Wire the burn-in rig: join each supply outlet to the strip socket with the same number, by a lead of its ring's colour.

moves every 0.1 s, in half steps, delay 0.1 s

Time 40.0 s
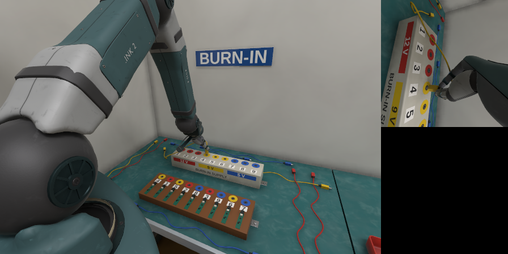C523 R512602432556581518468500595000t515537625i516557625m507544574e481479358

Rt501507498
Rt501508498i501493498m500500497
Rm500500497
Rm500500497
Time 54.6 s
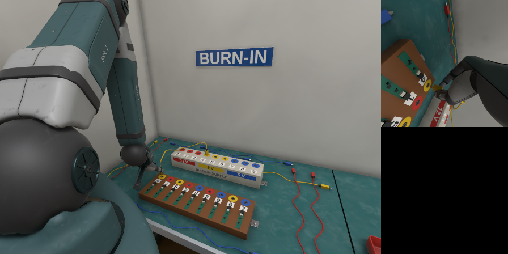C523 R463611407554571545427513567002t516535624i516557625m506545563e458479362

R502512499
R502510499
R502508499t502509497i502489496
Rt502511496i502487495
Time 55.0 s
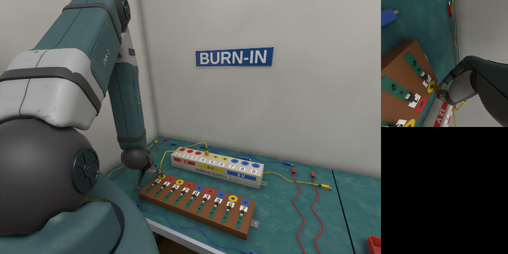C523 R463613406554571545427513567002t516535624i516557625m506545563e458481364

R500504500500500500500t503514495i503485494
Rt503516495i503484494
Rt503518494i503482493
Rt503519494i503481492
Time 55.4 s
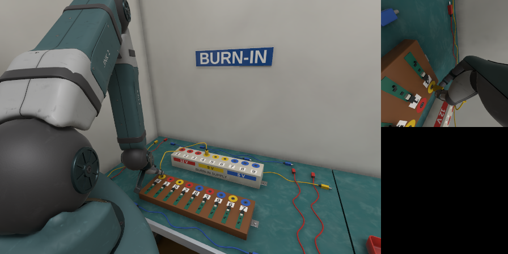C523 R463613407554571545427513567001t516535624i516557625m506545563e458482364

Rt504522492i504477490
R502506499t504523490i505476488
R503510498i504475487
R503512498i504475488
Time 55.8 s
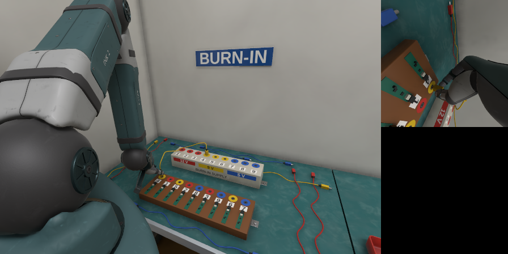C523 R463614406554571545427513567000t516536623i516556625m506545562e458482364

R503512498
R503514498
R502514499
hold
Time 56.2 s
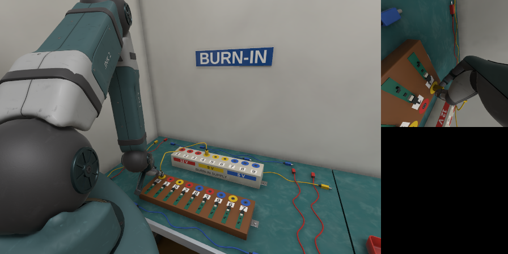C523 R463615407554571545427512567000t515536623i516557625m506545562e458483365

R502510496
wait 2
R503504498
R503498498t504518494i503481492
Rt501506498i501493498
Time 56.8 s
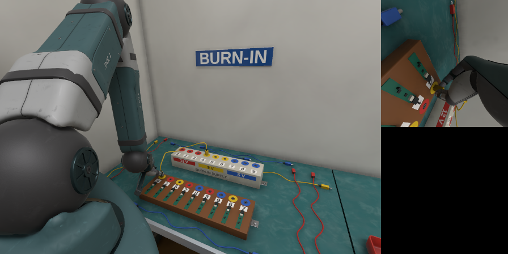C523 R463615406554571545427512567000t516536623i516557625m506545562e458483365

Rt499499500i500501500
R502500499t499497500i500503500
R502500499t499495500i500504500
Rt500492500i500508499m500498504
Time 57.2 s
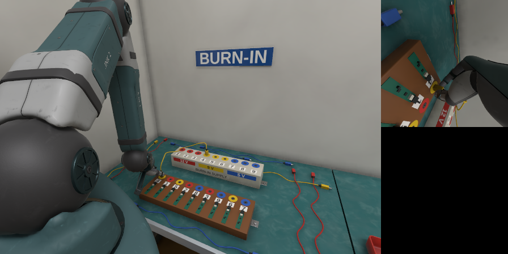C523 R464615406554571545427513567004t515533623i516560626m506545563e458483364

Rt500495501m500499504
Ri499504500m500500506
R499496498m500500503
R492478493m500498505
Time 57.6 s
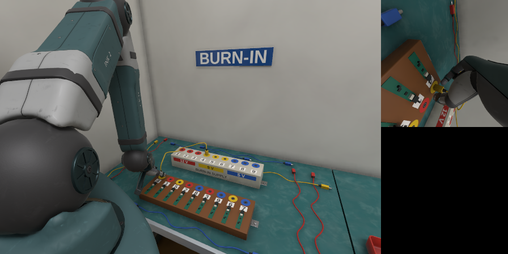C523 R464615406554571545427513567013t515527624i515567625m506544568e458482364

R485458487500496500500m500498504
R478442482500494500500
R477434480500494500500t500499500m500500502
R485438487496496501500m500501502
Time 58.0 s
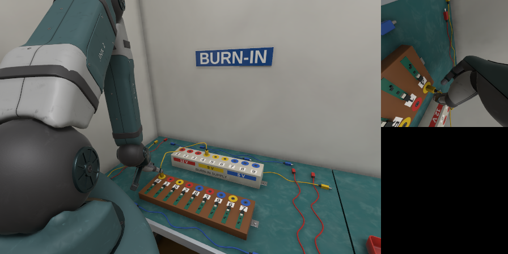C523 R460605403553571546425513565012t515527624i515567625m507542572e456471356

R494444495492498499500
R498434501487500500500
R500420503486500498500
R500408510494500499500
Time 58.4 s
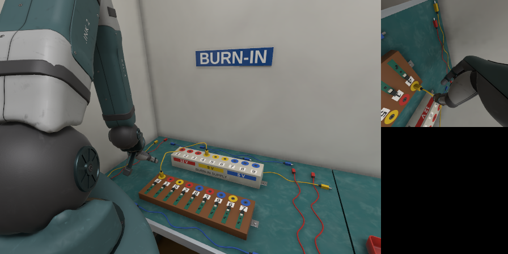C523 R458592402552574542424517563014t515526624i515567625m507543574e456458340

R500406520504500499500
R501430540517500499500
R498460560526500500500
R498484585520500500500
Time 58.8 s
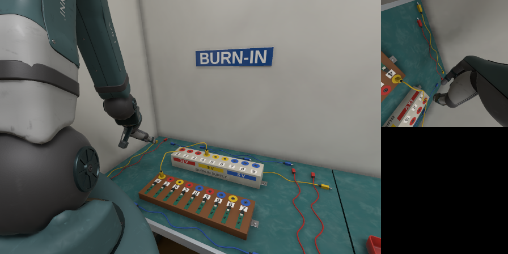C523 R458575408552571547424514564014t515526624i515567625m507543574e456452330

R497496601512500499500
R498506608509500498500
R495516608507500499500
R495524608507500499500
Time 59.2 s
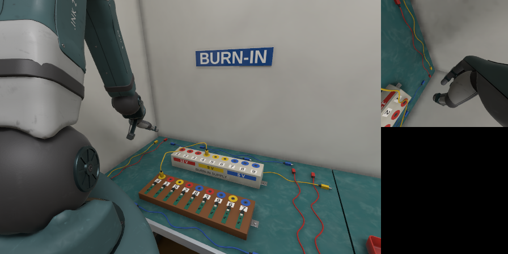C523 R458574429552566553424508564014t515526624i515567625m507543574e456459342

R494530606507498499500
R495532605506498498500
R495534605506498498500
R495534605507500499500
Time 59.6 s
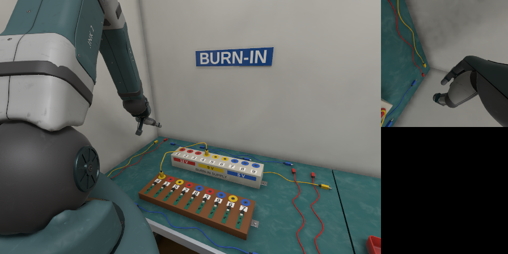C523 R457580452553564556424506564014t515526624i515567625m507543574e455472356

R492534605507500499500
R492532605507498499500
R492532605507498499500
R492536605507500499500
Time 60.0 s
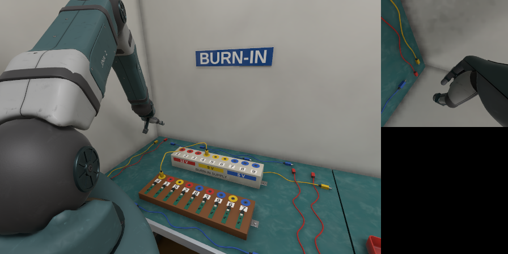C523 R457587475553561559424504564014t515526624i515567625m507543574e455488368

R493542602507498499500
R493558586507498499500
R494578568507498499500
R494596545507498499500
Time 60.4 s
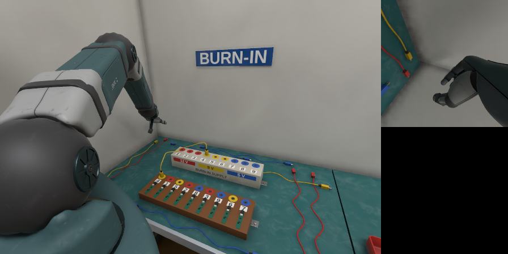C523 R456597494553558562423502564014t515526624i515567625m507543574e455512376

R495602526
R496586511504498499500
R496562501
R496532498
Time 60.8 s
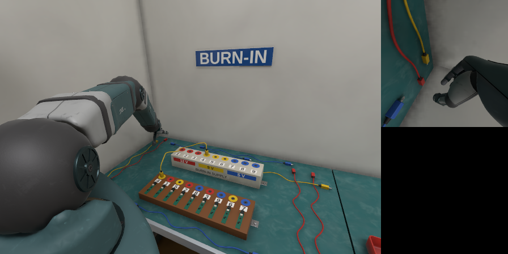C523 R456615500553556564423500564014t515526624i515567625m507543574e455532378

R499512498500500500500
hold
hold
R499518498
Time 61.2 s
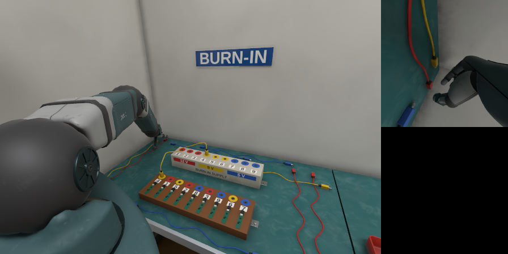C523 R455618500553556564423500564014t515526624i515567625m507543574e454534378

R499532498
R499536498
R500528500
R500518500
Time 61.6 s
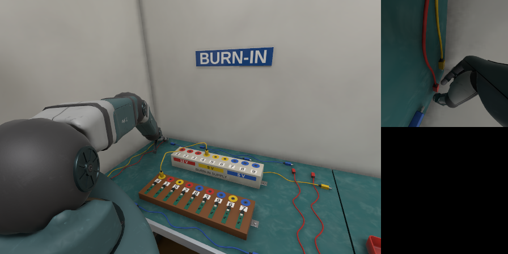C523 R455624500553556564423500564014t515526624i515567625m507543574e454541377

hold
hold
Rt501505500i501495500
hold
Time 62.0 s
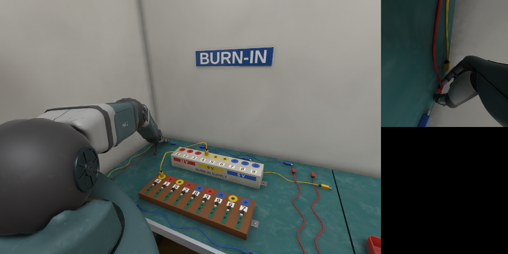C523 R455625500553556564423500564013t514527624i515567626m507543574e454542377

Rt501506500i501494500
Rt500505500i500493500
Rt500505500
Rt500505500i501492499
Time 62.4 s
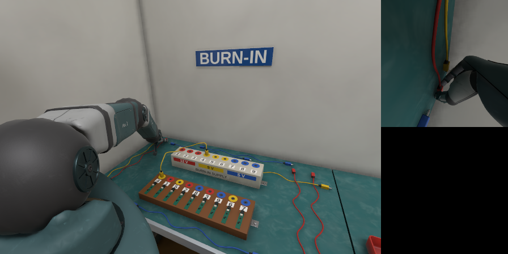C523 R455625500553556564423500564005t515533625i515563627m507543574e454542377

Rt500505500i501490499
Rt500505500
Rt501503499i501493498
Rt501508497i502489496m500501498
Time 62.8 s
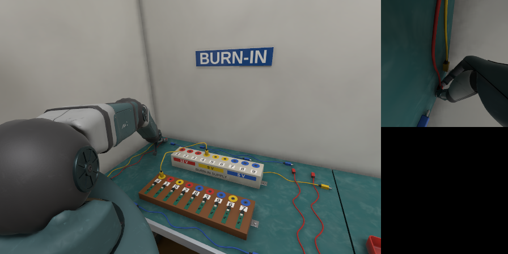C523 R455625500553556564423500564001t515536625i515560627m507543574e454542377

Rt502513495i503485494m500500497
Ri503484494m500500497
R502502499t501513496i503483494m500500497
R502494499494502505500m500500497
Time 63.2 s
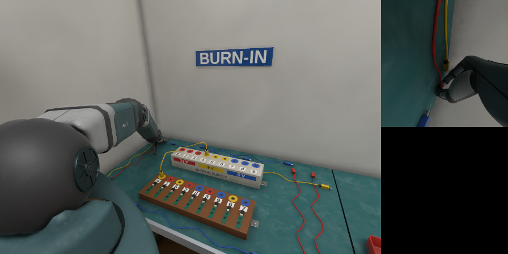C523 R455625500553556564423500564000t515537624i516559626m507544570e454542377

R503482500489506509500m500500497
R502466503484510515500t501511496i502486495m500500497
R502458503481512518500t500508498i501490497m500500497
R501464502484510515500i501491497m500500497
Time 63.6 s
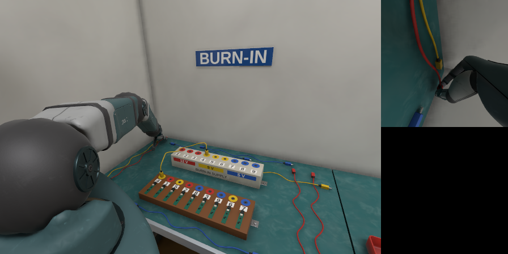C523 R455619500551567554427500568000t515536624i516558626m507544566e455537378

R501476502490508510500t501507498m500501498
R500486500494504505500i501492498
R500494500
hold
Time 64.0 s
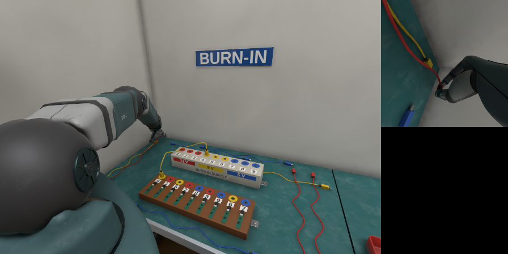C523 R455616500549572549429500571001t515536625i516559626m507545564e455534378

hold
hold
R498480497499504506500t501509497i502489496m500500501
R498458494499508511500t501511497i502487496m500500499
R497426490499514518500t501512496i502486495
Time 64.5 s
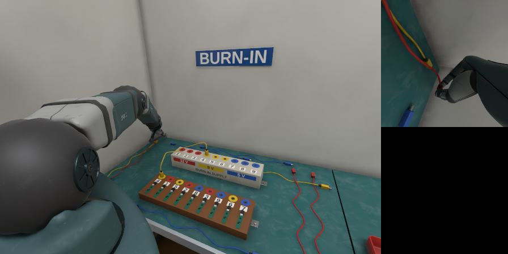C523 R455614499548573548431498572000t515536625i516558626m507545565e455529378

R497406482497518525500i502488496
R495388481495522529500t501513496i502487495m500500499
R497384480495522529500t502515495i503484494
R497384480495522529500t501517494i503482493
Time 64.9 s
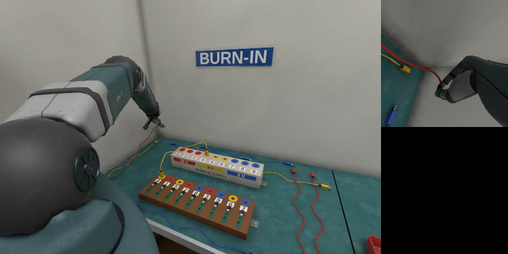C523 R454594496540582540442488581000t515536625i516558626m507545563e455507375

R497384480495524529500t502519493i504480492
R495384481496524531500t502521492i504478491
R497384482496524531500t502519493i502480492
R497386480495524529500t503516494i500482493
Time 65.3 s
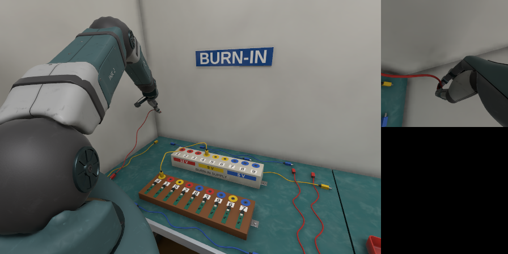C523 R452570491526591532460480589000t514537624i518558626m507545563e456489368

R497386480495524529500t503514495i502484494
R497386480495524529500t503511497i502488496
R497386480495524529500
R497386480495524529500
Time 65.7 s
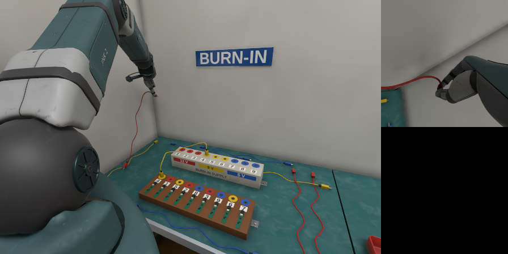C523 R451546487511596526482476595000t515536625i516558626m507545563e456477360

R499392483495524529500
R508422494496526528500
R518458507497526525500
R522494516498522520500
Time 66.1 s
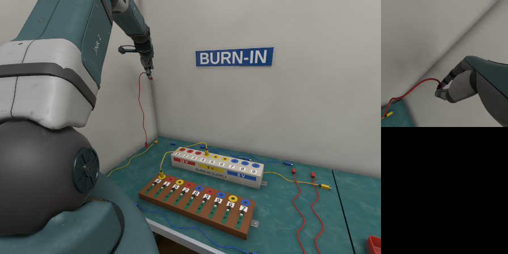C523 R451527484495597523505477597000t515536625i516558626m507545563e458472356

R525516519498518517500
R531532517499518516500
R537540509499520516500
R546542484499524521500
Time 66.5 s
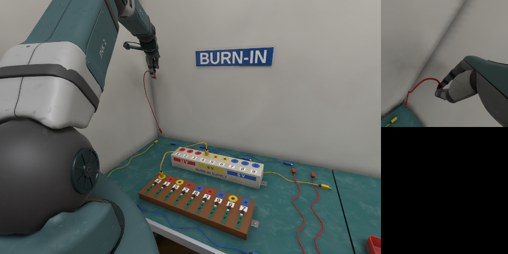C523 R456531487486596523521481596000t515536625i516558626m507545563e460476360

R550538456498528524500
R551530432498530524500
R553526421500530523500
R553526418500532523500
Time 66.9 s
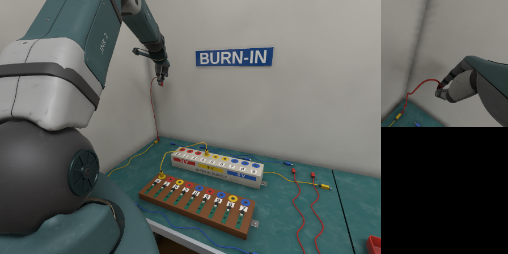C523 R466538478475593526543487589000t515536625i516558626m507545563e463467351

R552526417498532524500t502514495i502486495
R550526418500532523500t502516494i503484494
R549526419500530523500t502518493i503482493
R549530419499532521500t502516494i503483494
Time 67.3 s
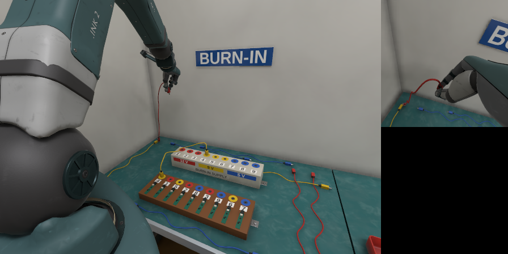C523 R476543461466588534564495576000t515537624i516558626m507545563e466458340

R548536422499530521500t502518494i503481493
R541560435501526517500t503520493i504479492
R532586453500520513500t502518494i503481493
R518604474501510507500t501511496i501487495m500501499
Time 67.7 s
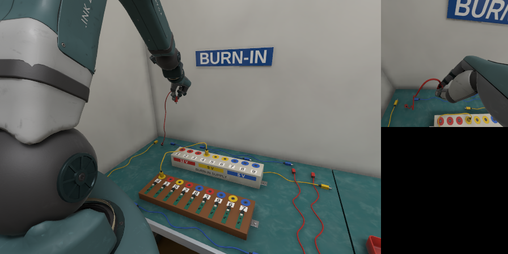C523 R484553446461582542578505562000t515537624i518558627m507545563e469457337

R508612491500504503500i500487495
R503612498
R502612499t502511496i502488496
R502608499
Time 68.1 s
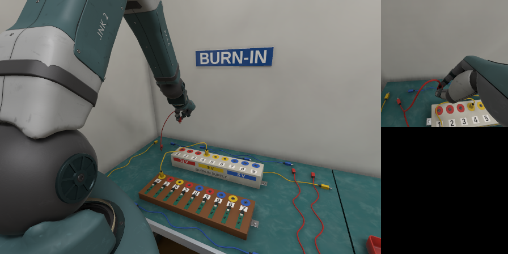C523 R486577444461581543580507559000t515536624i516558626m507546562e472467350

R502602499
R503582500
R502558499
R502528499
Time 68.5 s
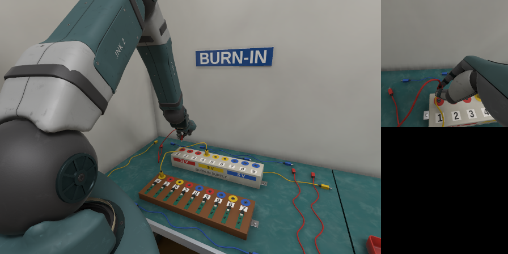C523 R486596444461581543580507559001t515536624i516558626m507546562e475478359

R502508499
hold
hold
R498510501503498498500
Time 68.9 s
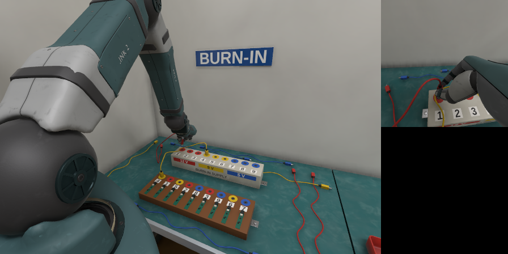C523 R486599444461581543580507559001t515536624i516558626m507546562e475479360

R497520502506496495500
R497524502
R498522501
R500516500
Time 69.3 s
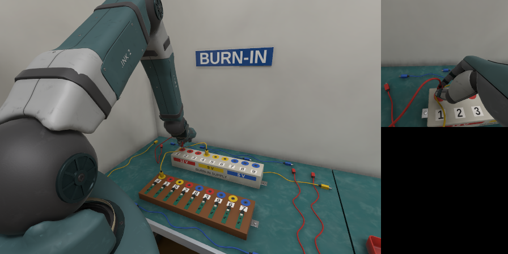C523 R485603445462581545579504561001t515536624i516558626m507546562e475483363

R502514499
R500510500
R500508500
R500508500t501514496i502486495
